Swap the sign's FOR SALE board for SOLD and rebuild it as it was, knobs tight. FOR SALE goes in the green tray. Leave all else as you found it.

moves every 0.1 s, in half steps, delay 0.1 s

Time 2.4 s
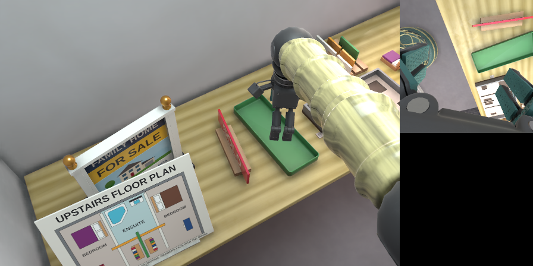C555 R538693396500600500511500599112e553592284

hold
R500494500
R500484500e500486500
R500470500e500468500
R501458497e500458500
R501450497e502456496
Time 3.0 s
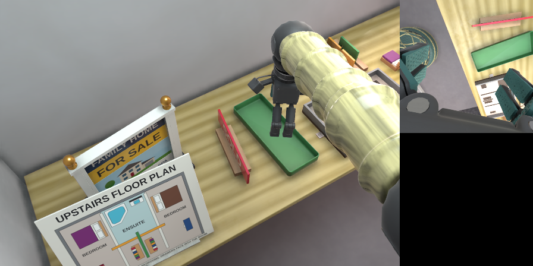C555 R538686396500600500511500599112e553587284

R500450500e503458498
R500456500e502460499
R502462499e500462500
R499462498e500460500
R499460498e500460500
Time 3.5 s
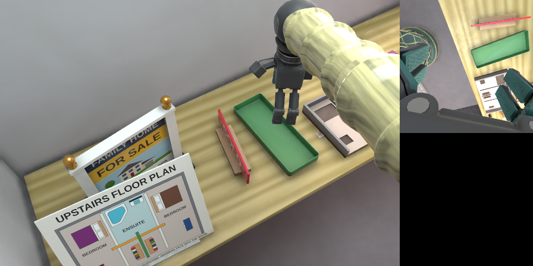C555 R538674396499600500511500599112e553575284

R502460499e498460501
R502458499e500460500
R500462500e500460500
R499466498e498462501
R499476498e495464503
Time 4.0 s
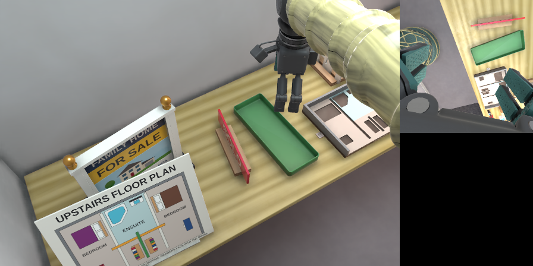C555 R538664396500600500511500599112e553564284

R500488500
hold
hold
hold
hold
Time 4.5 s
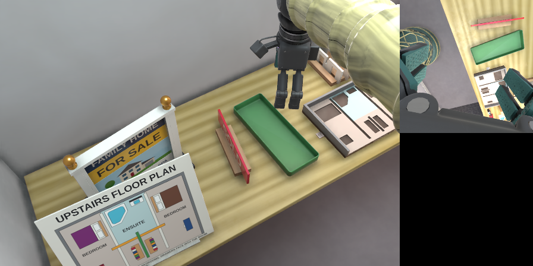C555 R538662396500600500511500599112e553562284

hold
B507500492
B519500477
R497500502 B533499461
B544498448
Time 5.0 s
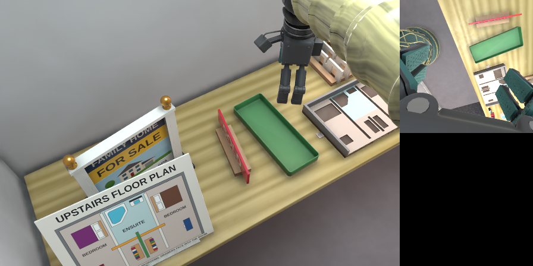C555 R541662402499600501518499598112e548562290

R498502504 B551497439
B555497435
B554497437
B549497443
R501500499 B540498455
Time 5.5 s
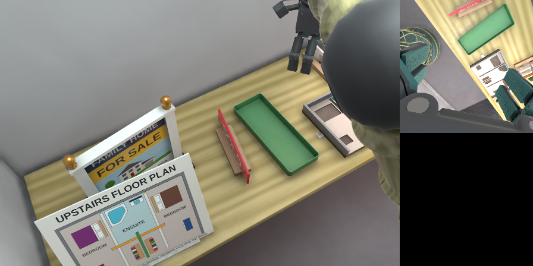C555 R555662425500600500540500592112e536562314

B527499470
R502496494 B513499486
R501494493
hold
hold
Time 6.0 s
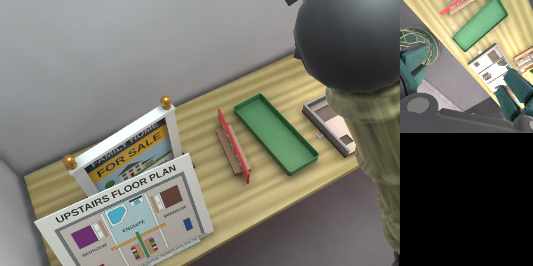C555 R558662429500600501545500589112e533562320

R499502502
hold
hold
hold
hold
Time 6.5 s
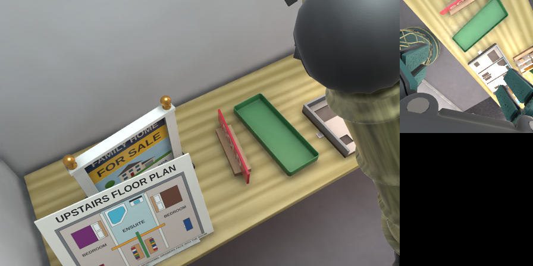C555 R558662430500600501545500589112e533562320

hold
B500500500
hold
R498500499500502500500
R497504500498504499500e502500504
R494506501497506498500e502500507
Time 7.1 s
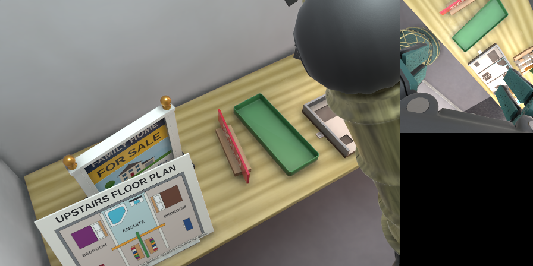C555 R558662430500600500546500589112e533562320

R494508501497506498500e501500508
R493510502498508496500e501500508
R492510501498510496500e503500510
R490512503497512498500e501500511
R489514501497512495500e502502514
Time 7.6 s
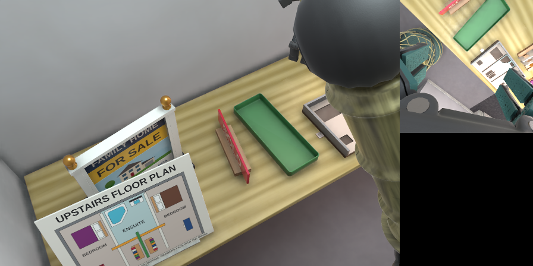C555 R556665430503600498553501585112e534562323

R488516503495514493500e503502515
R485516503497516495500e505500517
R485518503498516493500e505500517
R485518503496518492500e505502519
R482520504496518492500e504502521
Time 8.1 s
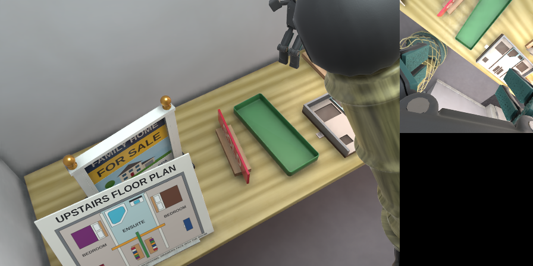C555 R553670431508599493565500576112e534562328

R481522505497520490500e504502521
R479522504497522490500e505502522
R478522505499522492500e507502523
R476524504500522490500e506502525
R475526503501522488500e507502526
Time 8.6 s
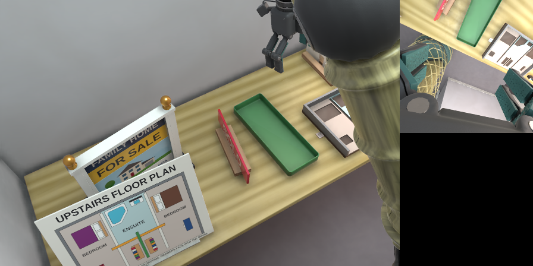C555 R547676433515598488579495561112e535563334

R472524506501524488500e507504526
R472524506501526488500e508506529
R471526505503526490500e508504529
R468524505506526489500e509504527
R466524504507526488500e510504529
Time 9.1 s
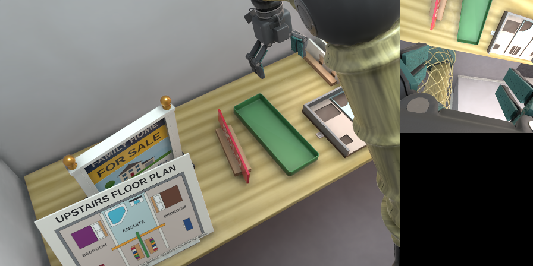C555 R539683435523596486590484540112e537565342

R463524504507526488500e511506531
R462522506509526489500e511506531
R461522505510526490500e512506530
R459522503512528491500e512506530
R459522503512528494500e512506530
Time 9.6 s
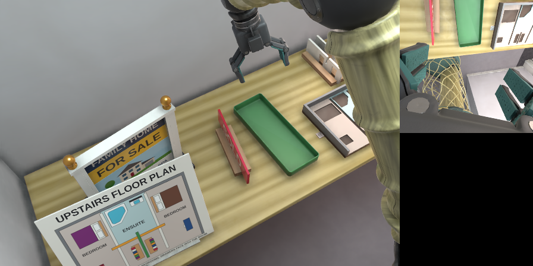C555 R528690436530594487595471514112e539567350

R458520502512528494500e514506531
R455520502515528494500e514506531
R453518501514528496500e514508531
R453518498515530497500e515508532
R452516500515530497500e516508531
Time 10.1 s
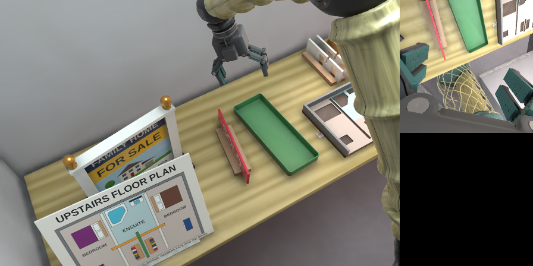C555 R516696437533594490593466483112e542569359

R452512500516530500500e516508531
R450512499514530501500e516508531
R450508496516530502500e516508531
R448508495515530504500e518510529
R450504496515530504500e518510529
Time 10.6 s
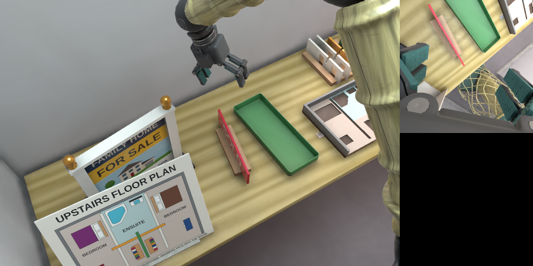C555 R502699437531595494583470453112e546572367

R451502497515530504500e518510529
R451500494513530506500e519510528
R452500493512530507500e519510528
R452496493511530509500e517510526
R454494494511530509500e517510526
